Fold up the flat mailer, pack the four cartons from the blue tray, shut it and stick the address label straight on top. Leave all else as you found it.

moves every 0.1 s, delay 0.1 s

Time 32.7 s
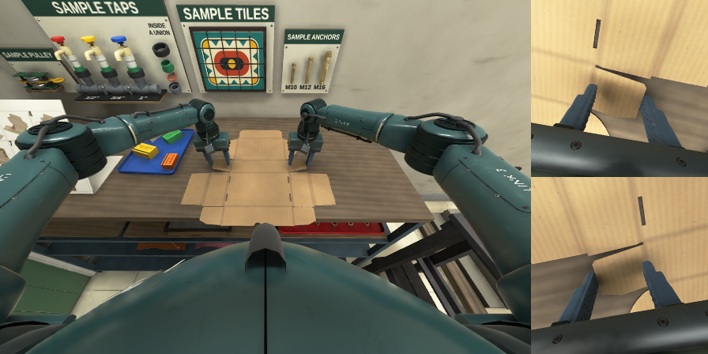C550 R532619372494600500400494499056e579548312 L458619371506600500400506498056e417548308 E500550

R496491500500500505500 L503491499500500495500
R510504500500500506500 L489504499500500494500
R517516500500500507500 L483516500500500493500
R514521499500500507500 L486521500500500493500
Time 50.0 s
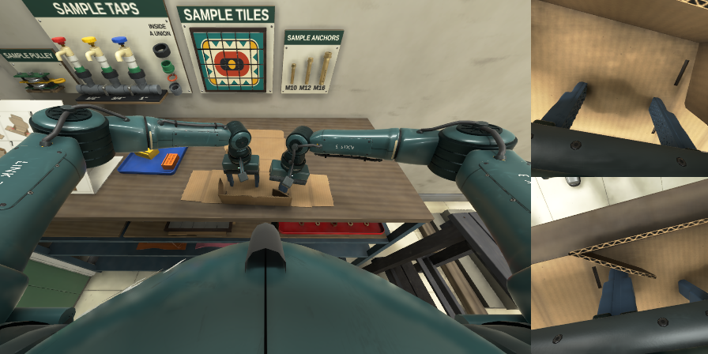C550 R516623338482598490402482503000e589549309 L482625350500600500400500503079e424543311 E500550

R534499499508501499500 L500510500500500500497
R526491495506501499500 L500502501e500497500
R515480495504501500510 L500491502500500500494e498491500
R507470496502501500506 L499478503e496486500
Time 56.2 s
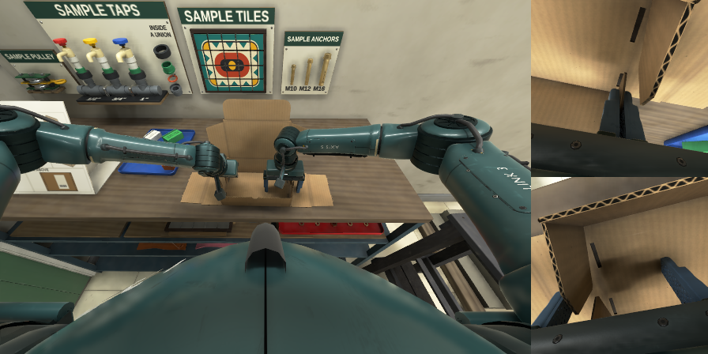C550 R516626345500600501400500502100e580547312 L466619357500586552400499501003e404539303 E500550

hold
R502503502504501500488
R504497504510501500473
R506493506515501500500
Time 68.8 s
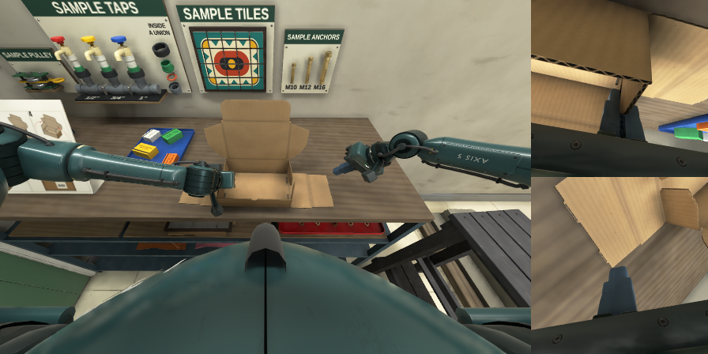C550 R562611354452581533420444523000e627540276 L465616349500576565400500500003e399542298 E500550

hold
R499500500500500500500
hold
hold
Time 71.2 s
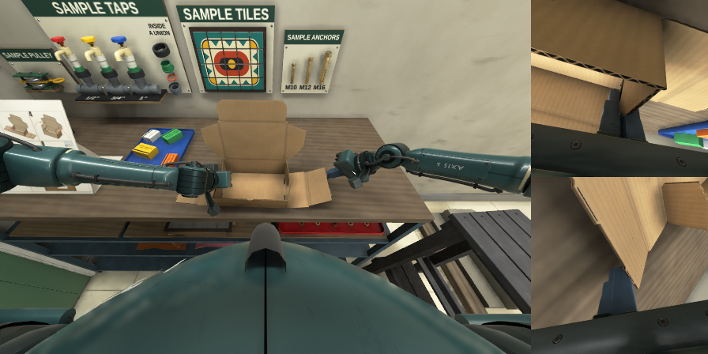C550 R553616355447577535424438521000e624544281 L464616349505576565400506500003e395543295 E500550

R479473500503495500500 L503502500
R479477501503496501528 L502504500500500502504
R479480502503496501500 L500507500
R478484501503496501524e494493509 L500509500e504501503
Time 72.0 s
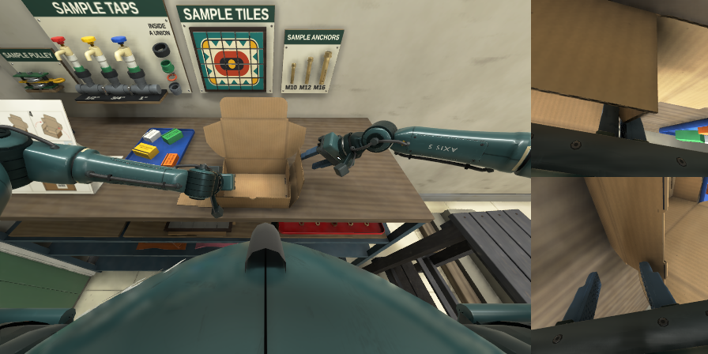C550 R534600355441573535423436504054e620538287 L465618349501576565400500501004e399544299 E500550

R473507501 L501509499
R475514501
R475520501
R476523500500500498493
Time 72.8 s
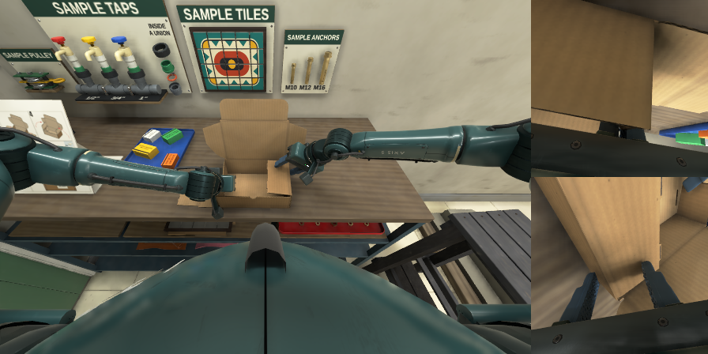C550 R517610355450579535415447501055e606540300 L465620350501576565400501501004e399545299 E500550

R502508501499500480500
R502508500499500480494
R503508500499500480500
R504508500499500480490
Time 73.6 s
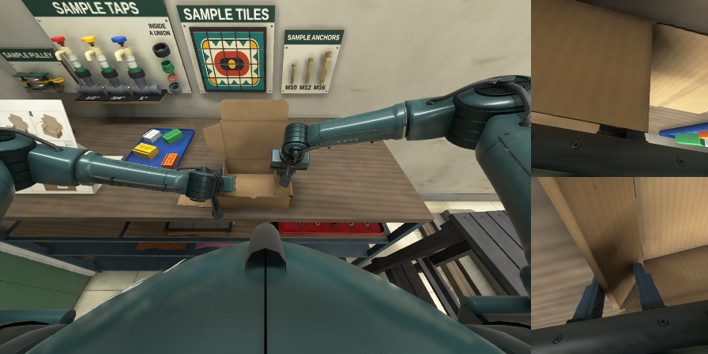C550 R518615355498593536400498501035e585532312 L465620349501576565400500501003e400545299 E500550

R503516494513500499500 L501504500499500500504
R502514494514500500490
R504508494512500499488 L501503500
R504502494510500500475e503503499 L501503500500500500500
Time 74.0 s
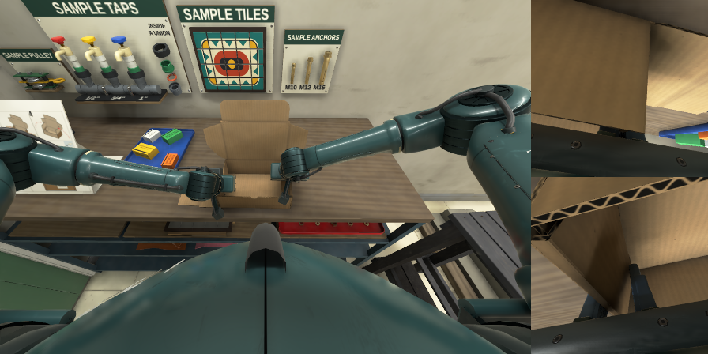C550 R520620354501584554400500501023e583536312 L465620349501577564400500501003e399545299 E500550

R505499495507500500500
R504496495505499501500
R502495497
R500495499
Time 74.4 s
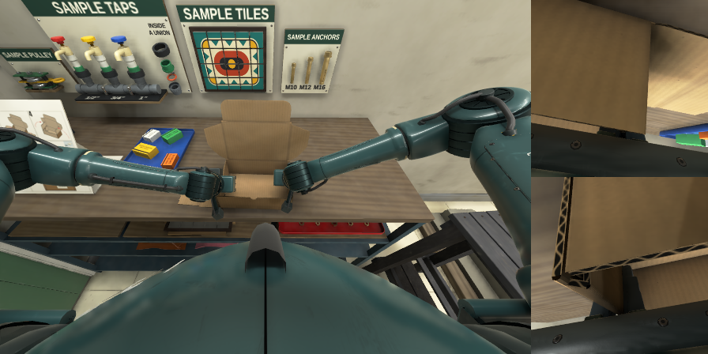C550 R522620352501579561400500502009e585536311 L465620349501576565400500501003e399545298 E500550

hold
R498497499
hold
hold
R500500500500500500500
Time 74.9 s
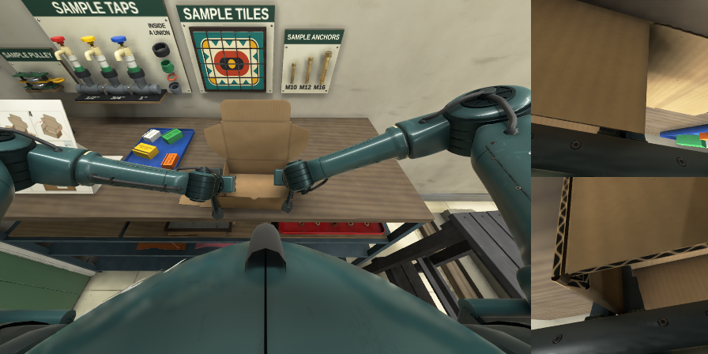C550 R522619351502579561400501502009e585536311 L465620349502576564400501501003e399545298 E500550

hold
hold
hold
R500500500500500500500
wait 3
R500500500500500500510
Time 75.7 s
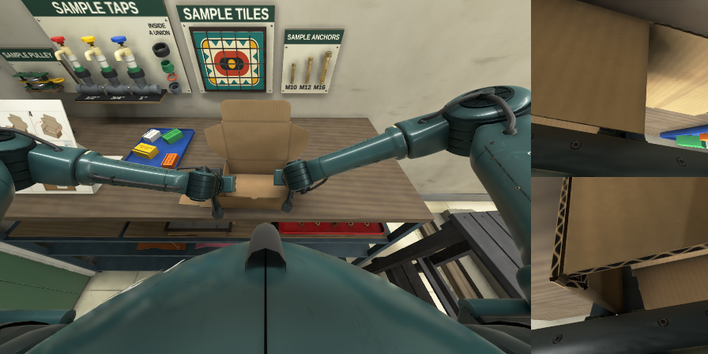C550 R523619351503579561400502503009e585536311 L465620349502577564400501501003e399545298 E500550

R500500500500500500504
hold
R500499498501499501500
R499498494501498502497
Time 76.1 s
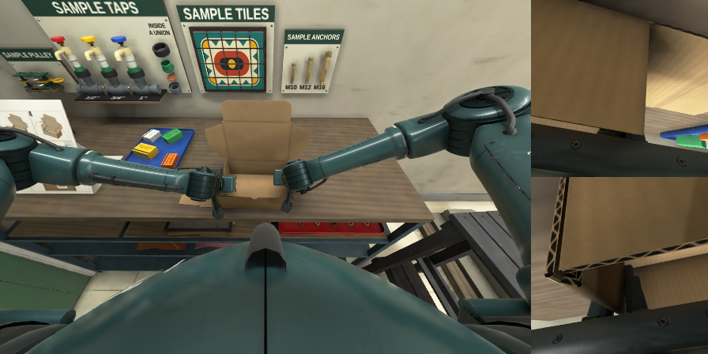C550 R522619351503579561400501503013e585536311 L465621349501577564400501501003e400545299 E500550

R498498493
R497498495500499501497
hold
R497499498
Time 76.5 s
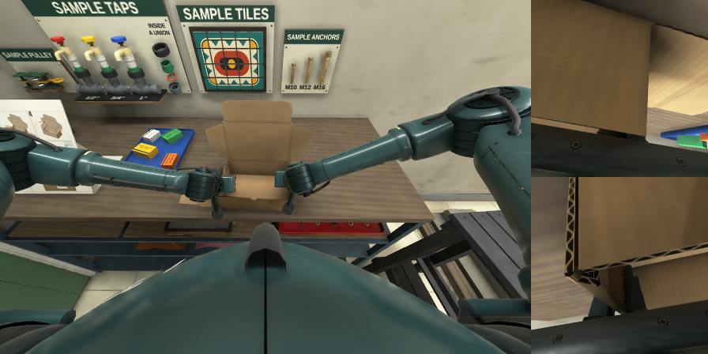C550 R523618350501579561400500502011e586536311 L465621349502577564400501502003e399545298 E500550

R497501498
R497504498
R497506498
R497507498
R497507498
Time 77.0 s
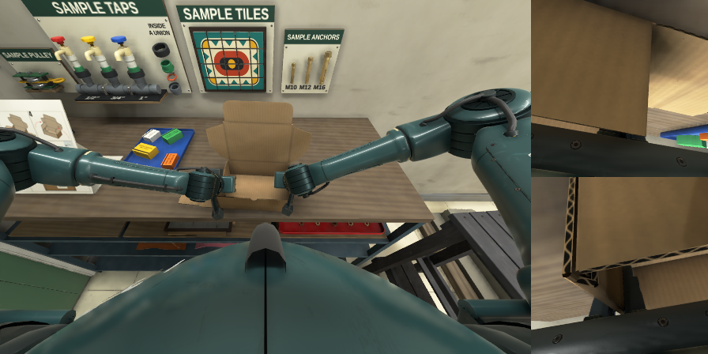C550 R523619350502579562400500502010e586537311 L465621349501577564400501502003e399545298 E500550

hold
hold
R497505499499498501495
R497503499499498501495
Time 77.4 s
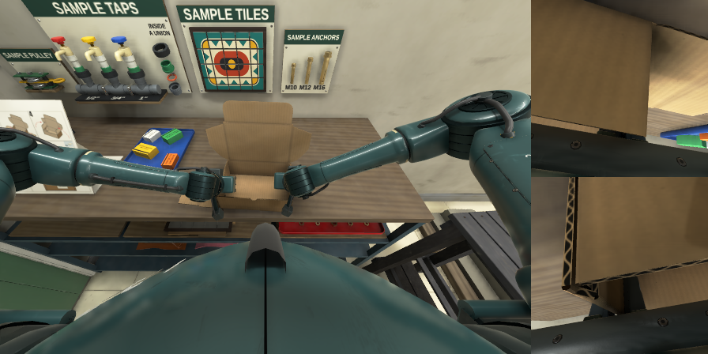C550 R522620350502578562400500502010e585537311 L465621349502577564400501502003e399545299 E500550

R497502499499498501495
R497501499499498501500
R497500498
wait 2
R497503498499498501507
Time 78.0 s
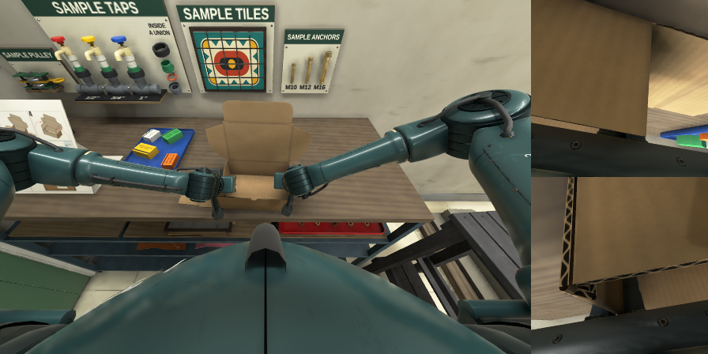C550 R523620350503578562400501503009e585537311 L465621349502577564400501502003e399545298 E500550

R497506498
R497509498
R497511498
R497513498
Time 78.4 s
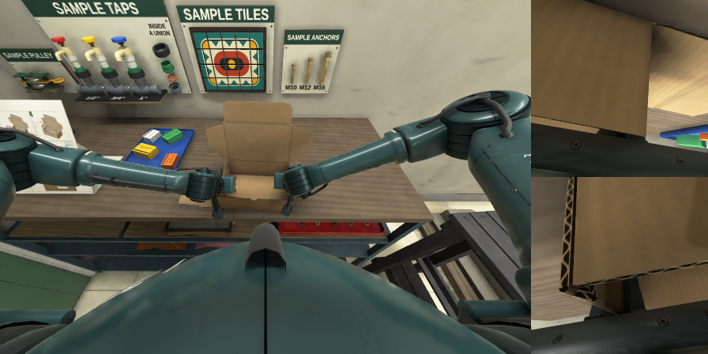C550 R522620350502578562400501503010e585537312 L465621349501577564400501502003e399545299 E500550

R498514498
R498514498500498501500
hold
hold
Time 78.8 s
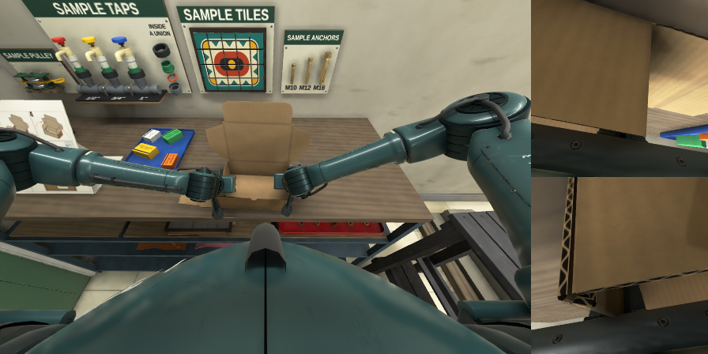C550 R522621350502579561400500503010e585538312 L465621349501577564400501502003e400545299 E500550

hold
hold
hold
R498514499
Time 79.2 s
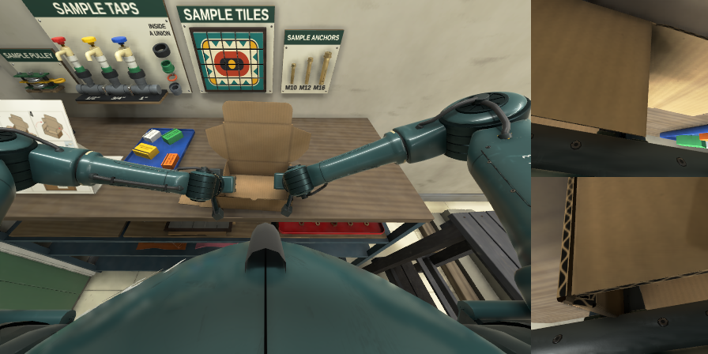C550 R522621350502579561400500503010e585538312 L465621349501577564400501502003e400545299 E500550

R498516499
R498516499
R498516499501498501507
hold
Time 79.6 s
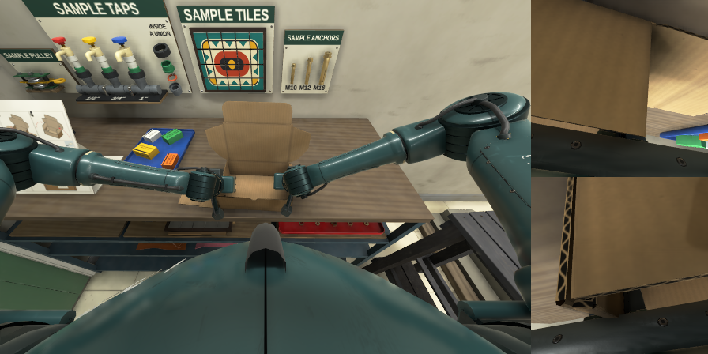C550 R522621350502579561400500503010e585538312 L465621349501577564400500501003e400545299 E500550

R498515499
hold
hold
R498511499502498500490 L499500501501499500510
R499506500 L499498500501499500515
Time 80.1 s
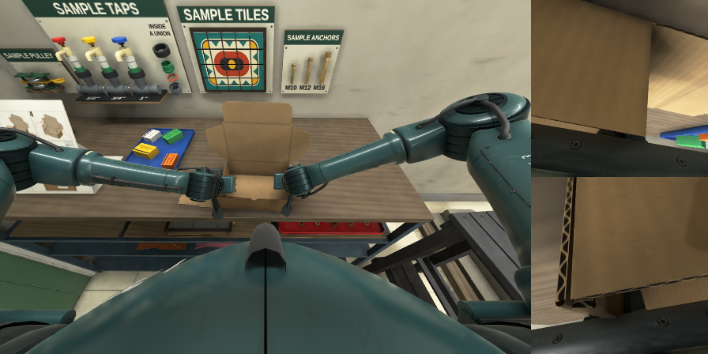C550 R522622350502580560400500503010e585538312 L465621349501577564400500501003e400545299 E500550

R499502500 L499492495
R500498500 L500484488500499500515
L500474480
R501499501 L498466477498497499505e490482494
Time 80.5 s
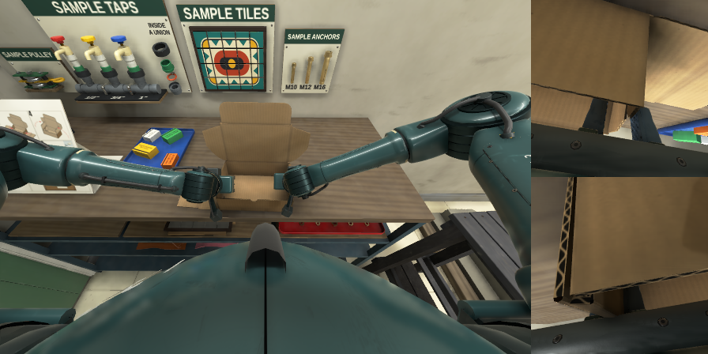C550 R522621349501579561400500501009e585538311 L465616345501577564400500500027e398544298 E500550

L496459484493489495500e491476495
Re501501500 L494455494487482491500e493473496
L494456502484478489500e496474496
L494459506483476488503
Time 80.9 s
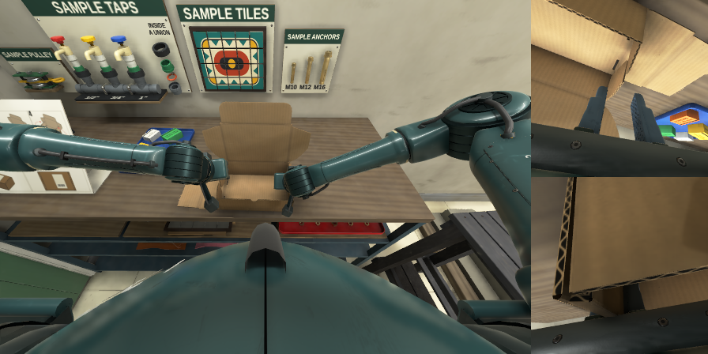C550 R522621349501579561400500501009e586538311 L463598339498584554402509482031e394535295 E500550

L495462508484476488500
L496464509485475489500
L496467510486473489500
L497470511488472490500
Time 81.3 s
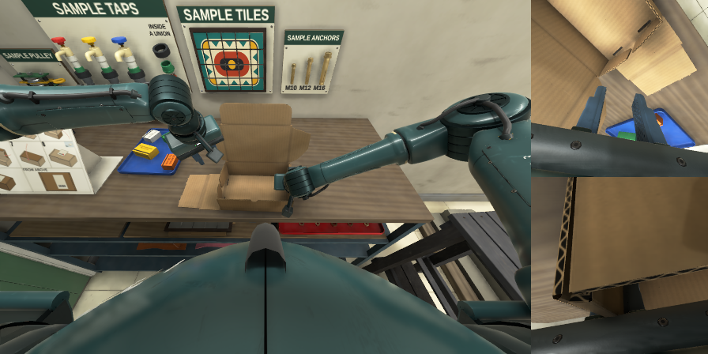C550 R522621350501579561400500501009e586538311 L461582342498594533418517446034e394527294 E500550

L496474512490472492500e509488505
L496477513491471493500e511487506
L497480515492470494500
L498482518492470495500
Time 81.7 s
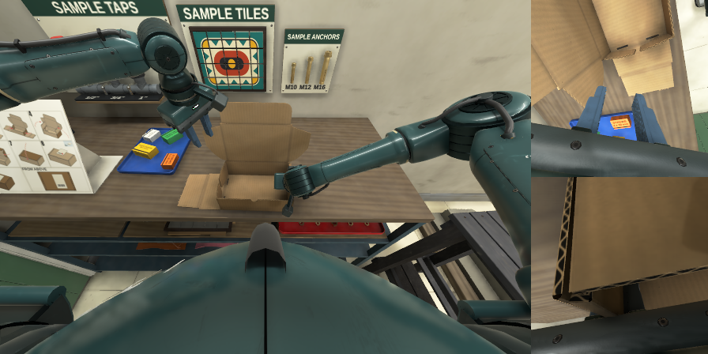C550 R522621349501579561400500501009e586538311 L460571348499598517450515415034e397522296 E500550

L500487526491472497500
L502492533489474498500
L503497533489481500500
L503500529491487500500
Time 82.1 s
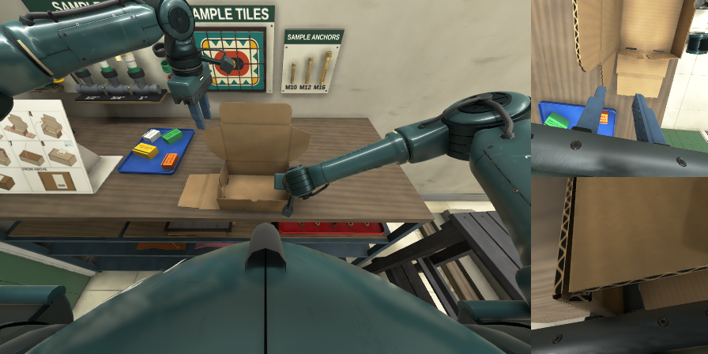C550 R522621349501579561400500501009e586538311 L460565359500600502488502401034e407520303 E500550

L502501517
L500501506499498500500
hold
hold
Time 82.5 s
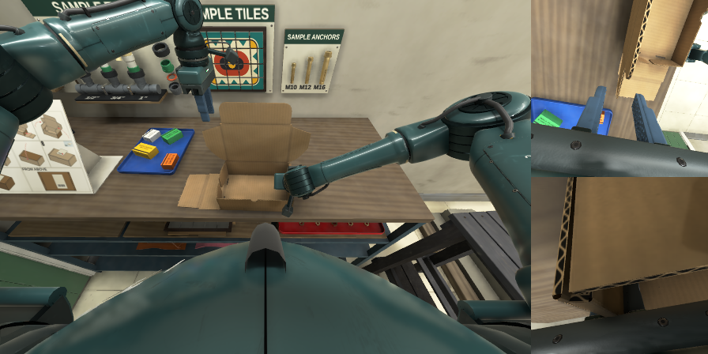C550 R522621350501579561400500501009e586538311 L461565365500600496496496400034e417520308 E500550

hold
hold
L511501501499499500497
L522503501499498500500
L528504500499498501500
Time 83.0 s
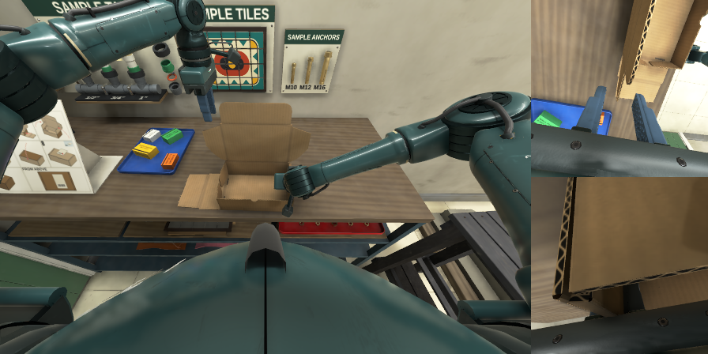C550 R522621350501579561400500501009e586538311 L464566365500600495497495400034e418520308 E500550

L527503499e520498506
L525502499500499500500e518496504
L520501500500499499468e514498503
L511501500
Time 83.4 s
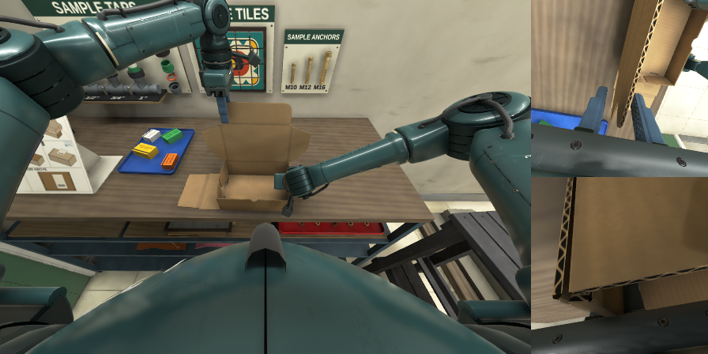C550 R522621349501579561400500501009e586538311 L475567365499600494499494400027e426520311 E500550

L504501500500500500500
hold
L500500500
hold
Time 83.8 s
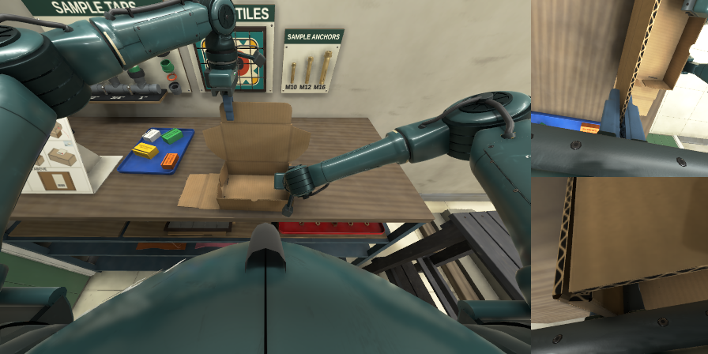C550 R522621349501579561400500501009e586537311 L477567365500600494499494400002e429520311 E500550

L500500501501500500500
L500500505505500500500
L500501510511500500500
L500503514516500499500
L500504517520500499500
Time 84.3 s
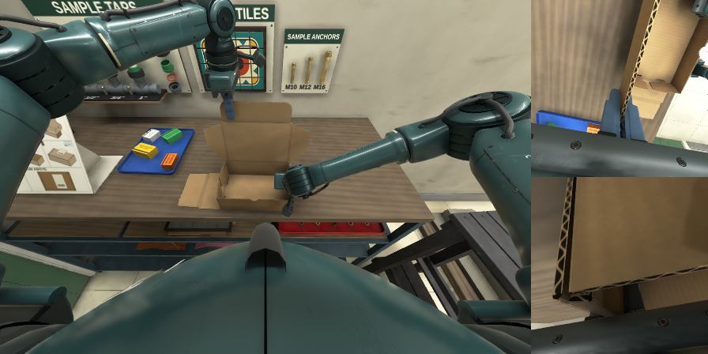C550 R522621350501579561400500502009e586538311 L477567367500600504498504400002e427520311 E500550

L500506519522500499500
L500508520523500500500
L500510520524499500500
L499512520524499500500
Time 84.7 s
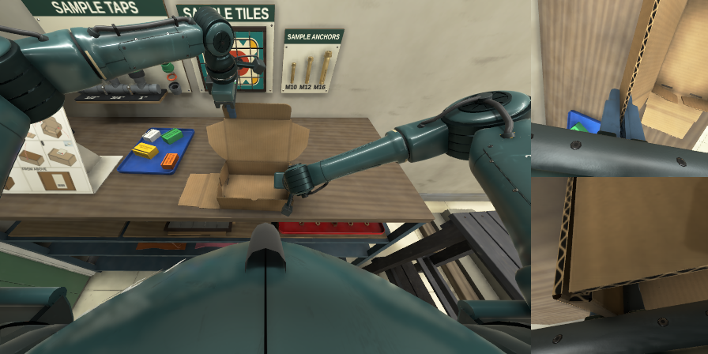C550 R522621350502580560400500502009e585537311 L477570375501594533498533406002e420520309 E500550

L499514519523500500500e489506497
L499516518523500500500e490507497
L500518516523500499500e492517499
L500520515522500499500e491531499
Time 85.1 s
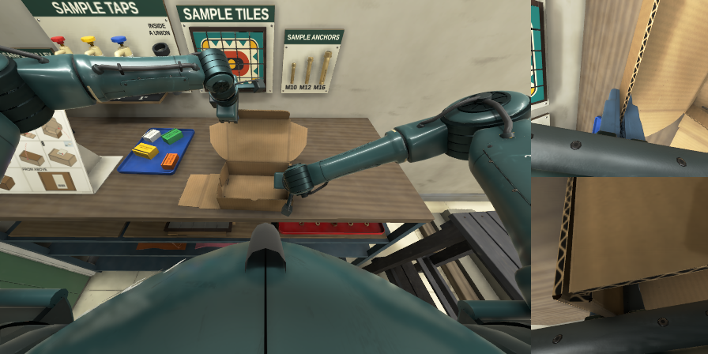C550 R522621349502580559400500502009e585537311 L477576382501578563499563422002e415523307 E500550

L501521513521500499500
L501522512520500499500e496552497
L502520510518501499500e495564492
L500518507514500499513e498560489
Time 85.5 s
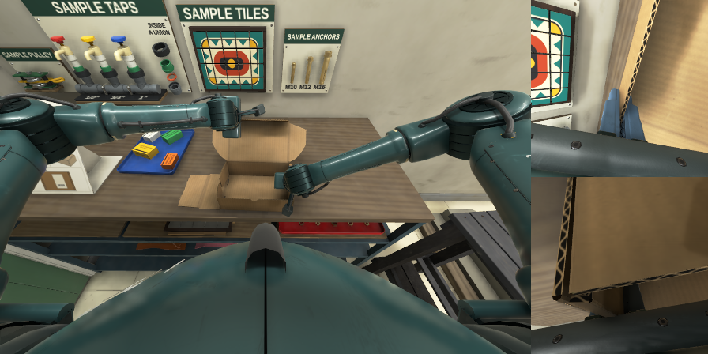C550 R523621349501580559400500502009e586537311 L477583388501555584499584445002e412538307 E500550

L500507501503500500500e500535492
L499493495492500501520e501510498
L500480486481500501500e502496502
L497472479474500501509e504484506
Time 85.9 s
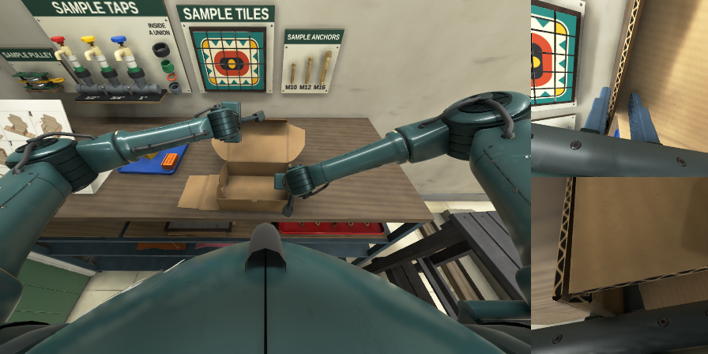C550 R522621349501580560400500501009e586538311 L476584388500555584499584445028e412554304 E500550

L489469475471500501500e501476506
L479471475472500501500e495472503
L471477481481500500500
L465485486490501500496
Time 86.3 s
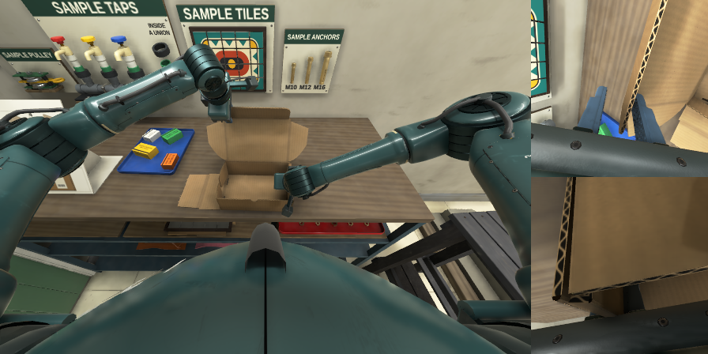C550 R522621350501579562400500501009e586538311 L471571378501582557499557418033e411545306 E500550

L456492484495507502500
L451497478496515504490
L455505472497523505500
L462512468499530506492
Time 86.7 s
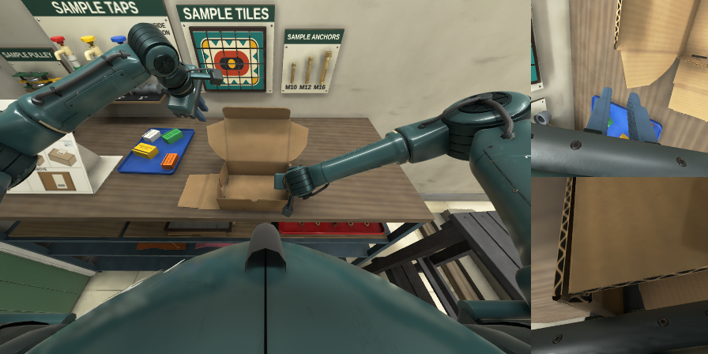C550 R522621350501579561400500501009e586538311 L453568369506586550484551415021e398543297 E500550

L465518468500533506500e459500454
L465522470501533505495
L464529475502533502500
L464537480502533500494
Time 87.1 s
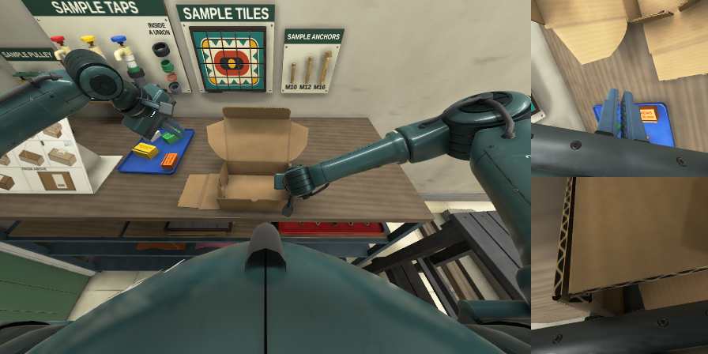C550 R522621350501579561400500501009e586537311 L438576356522587545444549433006e380544278 E500550

L466545488503530498500
L471551494504525496500
L479553499504520495500
L487552502504515496500
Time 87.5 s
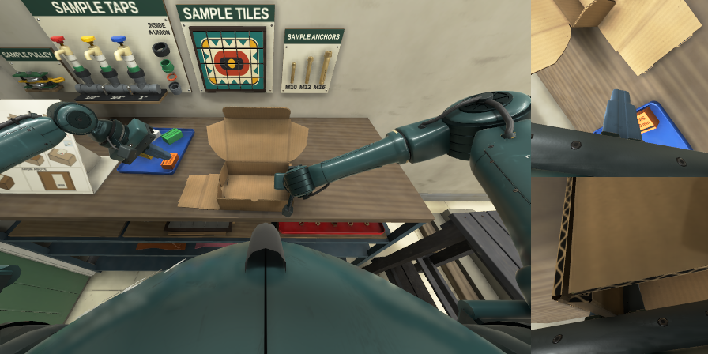C550 R522621349501579561400500501009e586537311 L425595352543583536425555462000e373546263 E500550

L494544504503510498500
L498533504503506499500
L500518502
hold
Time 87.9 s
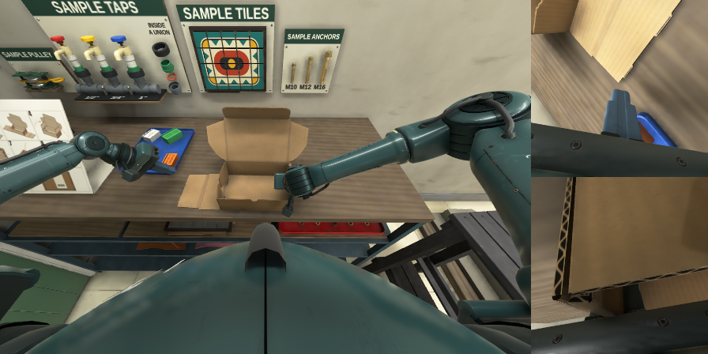C550 R522621349501579561400500501009e586537311 L422612353550579534423559475000e375553263 E500550

hold
hold
hold
R500500500501500504500 L502510502
R501500500501500507500 L504519503
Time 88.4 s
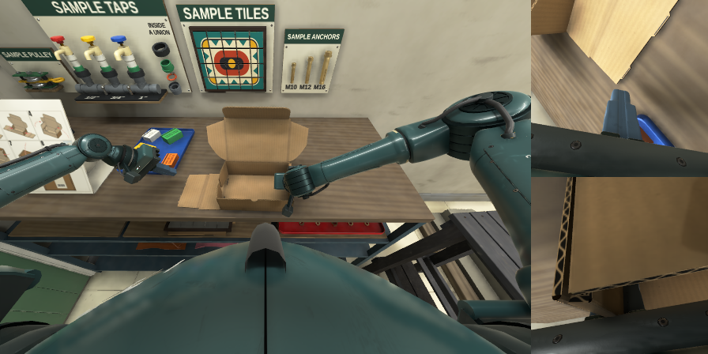C550 R522621349500579561400500501009e586537311 L422613353550580534423559475000e375554264 E500550

R501500501500500508500 L504522502
R501500501500500507500 L505517501
R500499500 L509510501e503502505
R500499499501499502500 L515504500
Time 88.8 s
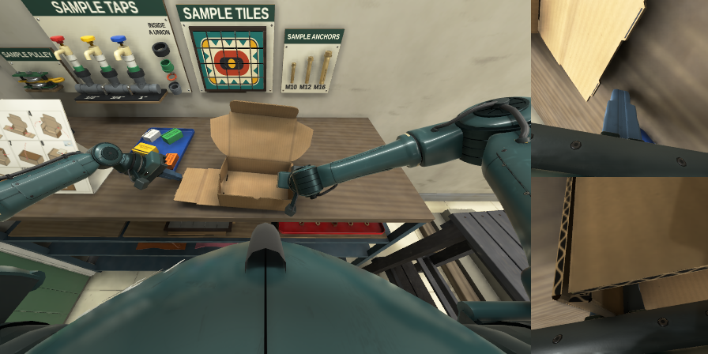C550 R523621350493579561401489501009e591539309 L424621354550580534423559475000e377557266 E500550

R500500500 L517500500501501499500
R500500500500500500500 L517498500501502498500
R500500500500501497500 L517490500502503498500
R499500500500500494500 L518480499503504498500
